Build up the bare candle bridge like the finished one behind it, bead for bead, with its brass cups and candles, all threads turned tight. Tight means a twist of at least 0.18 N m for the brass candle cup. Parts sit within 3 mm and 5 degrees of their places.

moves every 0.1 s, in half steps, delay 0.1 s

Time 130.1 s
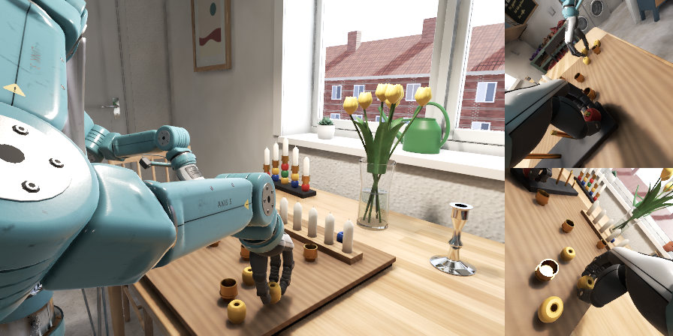C513 R508582373501600500553500585022t515530623i524566625m506567624e464515290 L465579444500600500426500567022t515471624i524434625m506434625e383537489

R498478501t501512497i498493498m500494498 Lt501491498m500505499
Rt501510497i499494498 Lt500493498i500504499m500503499
Rt501509498i499495499m500495498 Lt500494499
Rt501509498m500496499 Lt500495499i500503499m500502499
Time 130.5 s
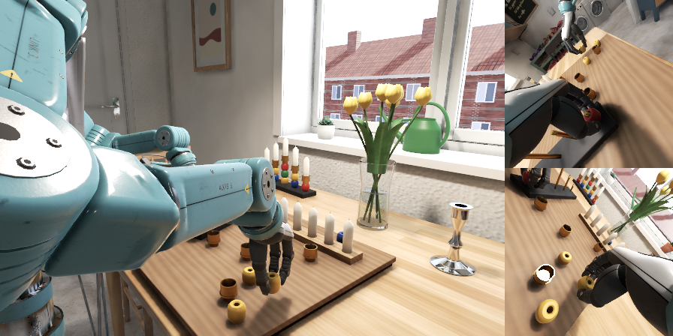C513 R508577373501600500553500585022t515529623i524566625m506567625e465513289 L465579444500600500426501567022t515471624i524434625m506434625e383537489

Ri499496499 Lt500496499i499502499
Rt501509498 Lt500496499m500501499
R502500499t501508498e521474496
Rt501507498i499496499e542450495 Lt501493498i499504499m500503499
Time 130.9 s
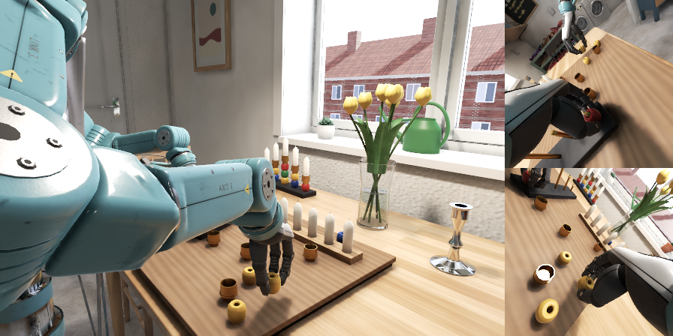C513 R508577373501600500553500585023t515529624i524566625m506567625e465513289 L465579444500600500426501567023t515472624i524434625m506433625e383537489

Re548442498 Lt501489498i499506499m500505499
Re546444502 Lt501487496i499507498m500506498
Re547444508 Lm500506498
Rt501509498e541450510 Lt501489497
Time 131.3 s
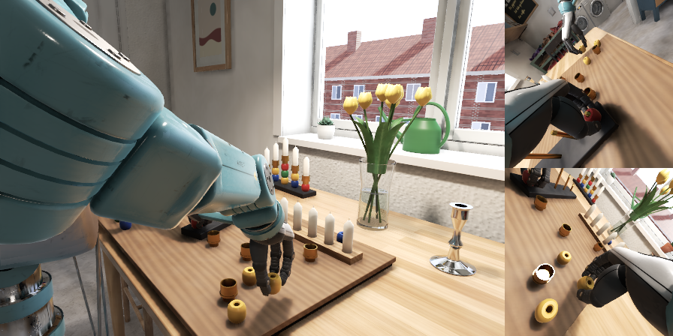C513 R508577373501600500553500585023t515529624i524566625m506567625e474502288 L465579444500600500426500567022t515471624i524434625m506434625e383537489

Rt501510498e538454512 Lt501491498i499506499m500505499
Ri499495499m500495498e534458514
Re529464513
Re521474511 Lt501491498i499504499m500503499
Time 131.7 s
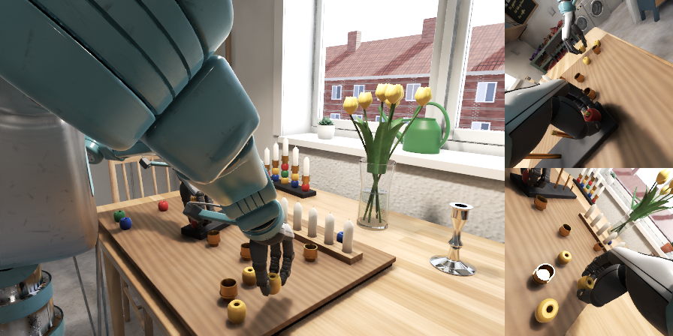C513 R508577373501600500553500585023t515529624i524566625m506567625e483492291 L465579444500600500426500567022t515471624i524434625m506434625e383537489

Rt501508498m500496499 Lt501493499i500503499m500502499
Ri500496499e510488508 Lt501495499i500502499m500501499
R497500499t501507498 Lt500497499
R500498500i500497500e508488509 Li499502500m500501500
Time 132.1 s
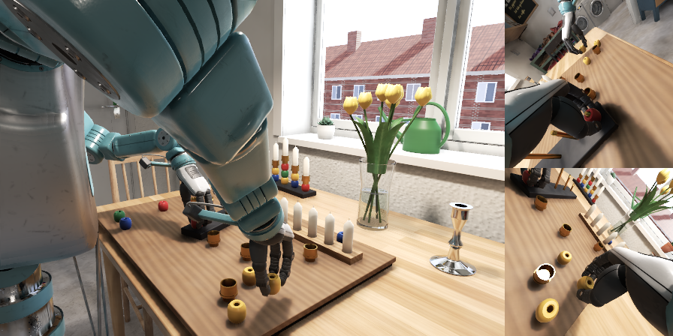C513 R508577373501600500553500585023t515529624i524566625m506567625e486489293 L465579444500600500426500567023t515472624i524434625m506433625e383537489

Rt501506499m500497499e507490503 Lt500496499m500502499
Lt501492498i499504499m500504499
Ri499497499 Lt501490498i499506498m500505498
Rt500505499 Lt501491498
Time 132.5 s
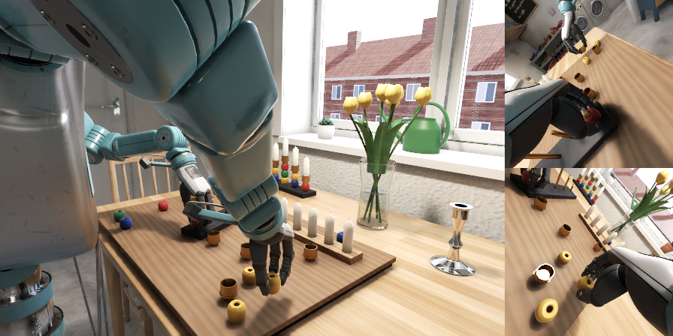C513 R508577373501600500553500585023t516529624i524566626m506567625e487487294 L465579444500600500426500567023t515472624i524434625m506434625e383538489

Rt500503499i499499499m500498499e501496502 Lt501491498
hold
Rm500499500
Rt500506499i500497500m500498500e501498502
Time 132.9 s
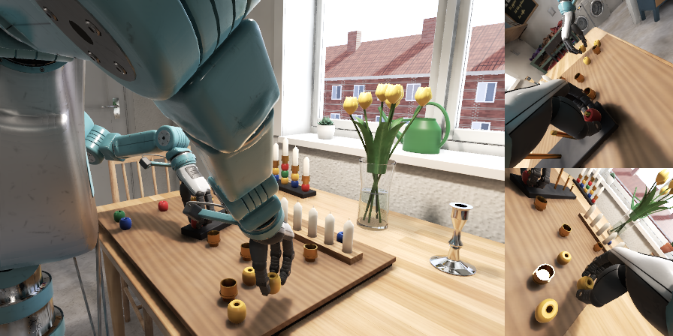C513 R508577373501600500553500585024t516528624i524567625m506567625e487487294 L465579444500600500426500567022t515472624i524434625m506434625e383538489

R499500503t501510497i500495499m500496498 Lt501493498i499504499m500503499
R495494519500508500500m500495498e504512507 L500500500500502500500t500497500i500501500m500501500
R489488540501516502500t501509498i499495499m500494498e514522519 L500498500500504500500t500501500i500499500m500499500
R483478567500524500500m500495499e525542534 Lt500501500i500499500
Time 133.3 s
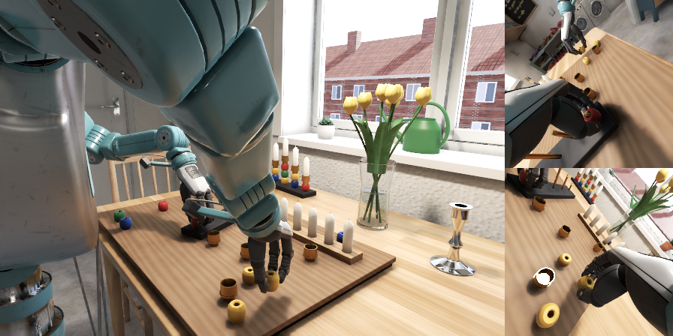C513 R507577376500600500556500583023t516529624i524566625m506567625e488487294 L465578444500600500426500568023t515472624i524434625m506434625e383538489

R476474590500532500500 L500498500t500502500i500498500m500498500
R471470602500538500500 L501482502t500502500i500498500m500497500
R471470602500540500500 L498462501t500505500i500495500m500494500
R471470602500540500500 L482442504500508500500t500511500i500489500m500489500
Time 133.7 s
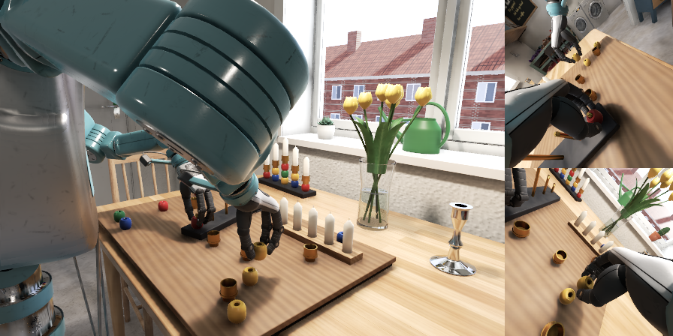C513 R502571394500600500574500567023t516529624i524566625m506567625e494501305 L465576444500600500427500568028t515474624i524432625m506431625e383537490

R472468604499538498500t500507498i499497499m500496498 L462436507500518500500t500511500i500489500m500490500
R471468605499540498500t500506499m500497499e515574650 L434454515500526500500
R471470605500540500500t500505499e507554660 L411482520500528500500t500504500
R471470605500540500500t500506498e491542661 L398506521498528501500
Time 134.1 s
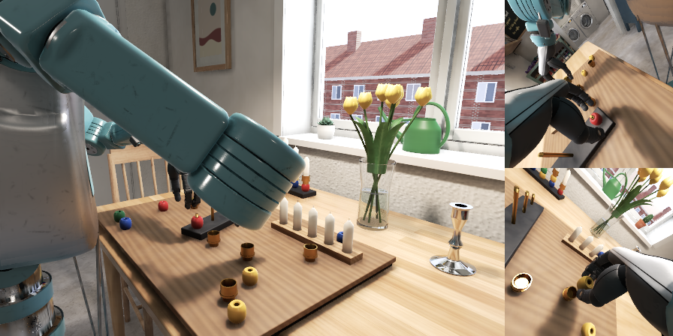C513 R497565413500600500588500547023t515529624i524566625m506567625e498520332 L457566445501600500435501576049t515485624i524421625m506421625e380533496

R470470603500538500500t500507498 L398520521499528503500
R470470596500534500500e482498643 L408524519501526502500
R472474585500530500500t501509498i500496499m500495498e512442631 L419524517500524500500
R477476580499530498500t501512497i500495499m500494498e521406626 L425522516498522501500
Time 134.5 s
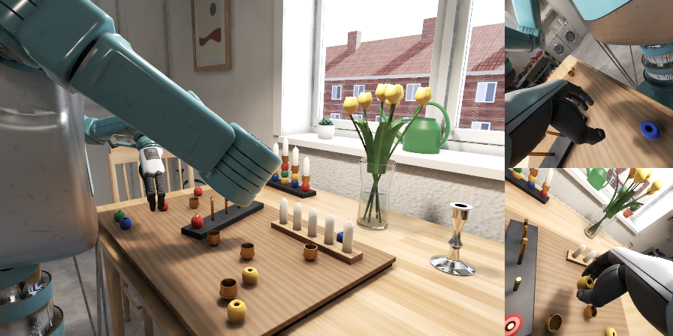C513 R490558437499600500598501518023t515529624i524566625m506567625e495525364 L434569450501600500453500588051t515486624i524420625m506420625e363529502

R477474589499536498500e499402628 L425522516499522503500
R473470597500538500500t501511497i499495499e470416627 L428520513501520502500
R472474595501536502500t501510498e453428614 L444516511500514500500
R478484582501530502500t501509498m500495498e446440592 L465510508500508500500
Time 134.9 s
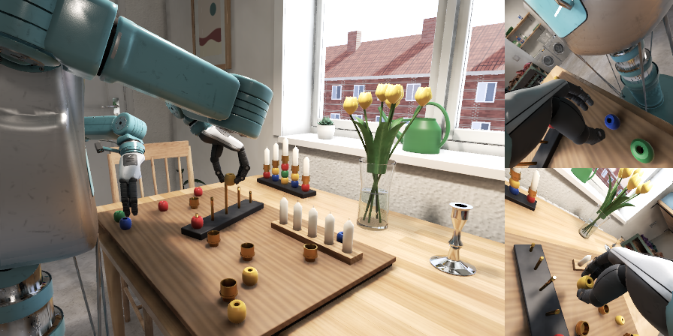C513 R485554454500600499600500496022t515529624i524566625m506567625e495507391 L421573453500600500465500594051t515486624i524420625m506420625e350523505

R486500558502520499500t501508498i499496499e455462561
R492510533502512499500t501507498i499497499m500496499e469486533 L496502500
R497510514t501506498
Rt500504499i500498500m500498500
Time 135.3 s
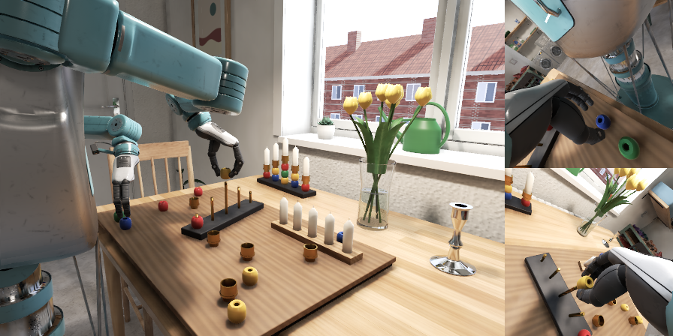C513 R481553467500600500598500479023t515529624i524566625m506567625e485498406 L416574454500600500469500595051t515486624i524420625m506420625e346521505

Rt500505499m500497499
Rt500507499i499497500m500496499
Rt500506499i499497499 Lt500498500i500501500m501501500
R500502500t500505499m500497499 L500510500t500492500i500507500m501506500
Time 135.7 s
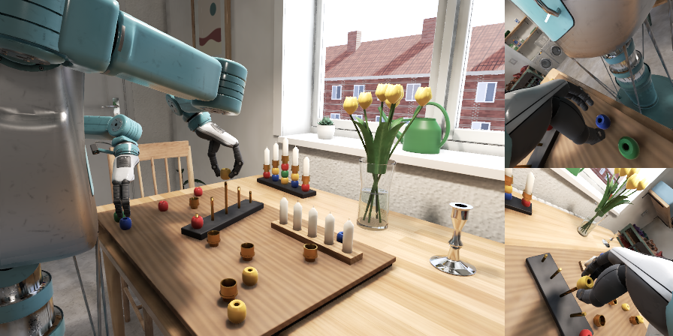C513 R481553467500600500598500479023t515529624i524566626m506567625e485498406 L416574454500600500469500595051t515486624i524420625m506420625e346521505

R500506500t500503499i500498499m500498499 L502524499500502500500t500487500i500512500m500512500
R500512500 L502534499t500488500i500512500m500512500
R502520499 L500538500t501495500i500502500m500502500
R500530500t500505499 L500532500t500502500i500501500m500501500
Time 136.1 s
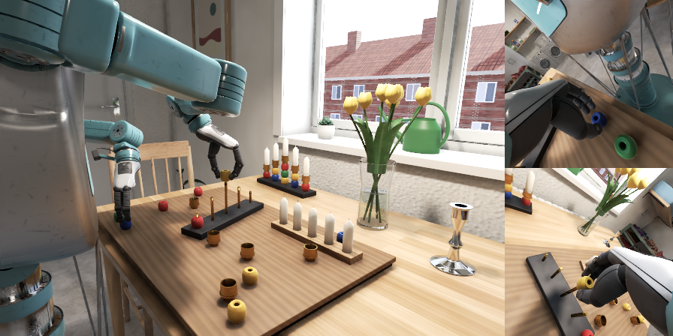C513 R481555467500600500598500479024t515528624i524566625m506567625e485499406 L416579454500600500469500595028t515474624i524431625m506432625e347523504

R500542500t501508498i499497499m500497499 L500522500t500498500i500503500m500502500
R500556500t501509498m500496499 L500512500t501486497i499508499m500508498
R500568500 Lt500499500i500501500m500501500
R500570500i499496499 Lt500496499i500502499m500502499
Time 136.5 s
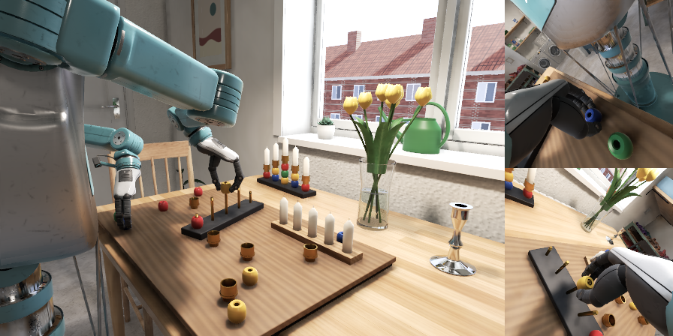C513 R482565467500600500598500479023t515529624i524566625m506567625e483504405 L416584454500600500470500595023t515472624i524433625m507434625e346524503

R500564500t500509497i499495499m500495498 Lt501488496i499507498m499505498
R500550500t500509498e483534496 L500490500t502479493i498511497m499510496
R500532500t500508498i500496499m500496498 L500476500t502480494
R500518500t501509498 L500470500m500509497
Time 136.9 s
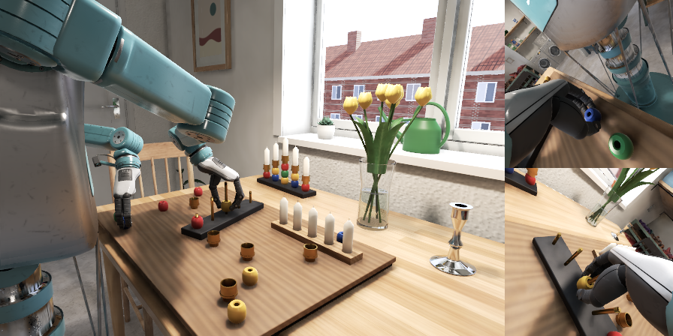C513 R482576467500600500598500479023t515529624i524566625m506567625e478511405 L416583454500600500470500595022t515471623i524434625m506434624e346524503

Rm500496499 L500470500t502483495
L500480500t502484495m500507498
Lt501486496i499509498m500506498
Lt501487496i499508498
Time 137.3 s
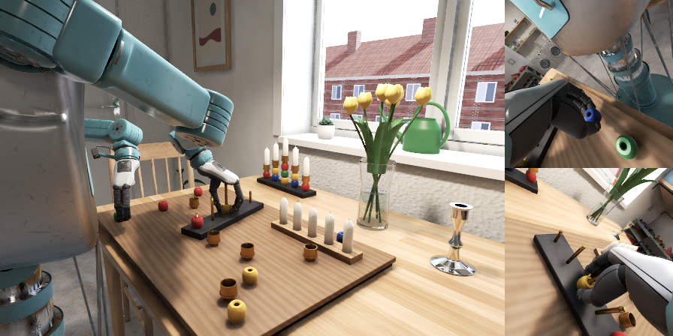C513 R481579467500600500598500479023t515529624i524566625m506567625e478512405 L416577454500600500470500595021t515470624i523434625m506434624e346522505

Lt501489497m500505498
Lt501490497i499507498
Rt500505499i499498500m500497499 L500500500t501491498m500504499
R500500500500502500500t500501500i500499500m500499500 Li499506499
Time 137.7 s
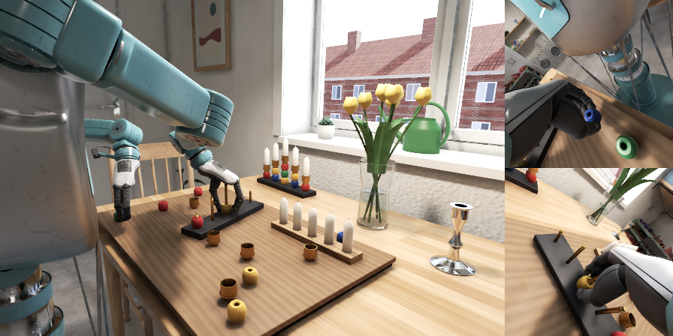C513 R481579467500600500598500479023t515529624i524566625m506567625e478512405 L416577454500600500470500595022t515471624i524434625m506434624e347522505

R500500500500504500500t500499500i500501500m500501500 Lt501490498
Rt500499500i500501500m500502500
R500492500t500498500i500502500m500502500 L506498501500498500500t501491498m500503499
R500472500t500498500i500503500m500503500 L524492501498494501500t500493498i499504499
